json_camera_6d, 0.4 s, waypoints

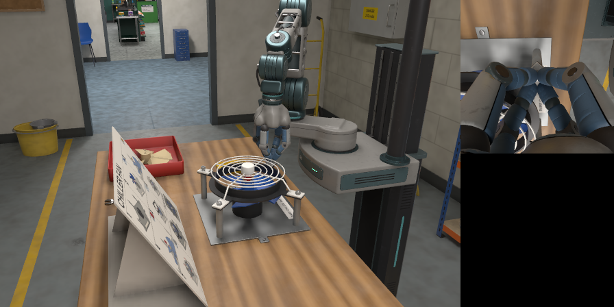R 124 1 1227, 1 92 38, 85 19 -49, 6, tips 0 -12 158, 13 0 158, 0 13 158, -13 0 158. Base. Camera 597, -1 -92 -38
{"arm": {"position": [0.124, 0.001, 1.227], "rotation": [0.525, -0.331, 0.784, 0.851, 0.189, -0.490], "gripper": 0.006, "thumb": [0.000, -0.012, 0.158], "index": [0.013, 0.000, 0.158], "middle": [0.000, 0.013, 0.158], "ring": [-0.013, 0.000, 0.158]}, "base": [0.000, 0.000, 0.000]}

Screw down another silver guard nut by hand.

{"arm": {"position": [0.124, 0.001, 1.227], "rotation": [-0.352, -0.360, 0.864, 0.936, -0.140, 0.323], "gripper": 0.005, "thumb": [0.000, -0.012, 0.157], "index": [0.012, 0.000, 0.157], "middle": [0.000, 0.012, 0.157], "ring": [-0.012, 0.000, 0.157]}, "base": [0.000, 0.000, 0.000]}
